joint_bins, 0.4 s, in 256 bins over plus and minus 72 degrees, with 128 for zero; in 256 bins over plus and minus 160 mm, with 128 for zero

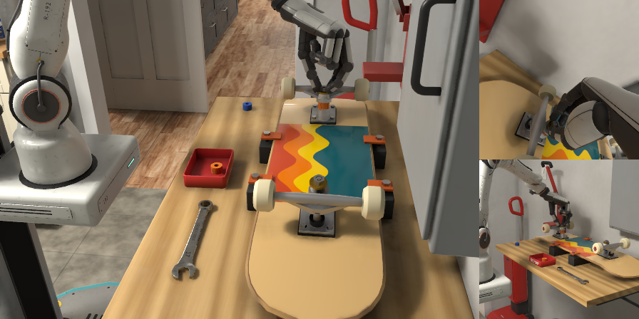R joints -30 12 102 -63 57 48, 642 193 142, 4 -23 -97, 98 -17 8, 8, tips 23 52 177, 34 80 178, 9 82 179, -14 58 84, -30 58 76. Torso joints 492. Base. Camera 647 -902 573, -16 85 -50, 99 16 -4

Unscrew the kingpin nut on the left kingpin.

140 123 131 174 101 63 0 127 124 130 128 129 128 128 129 129 127 129 126 128 129 126 128 128 128 128
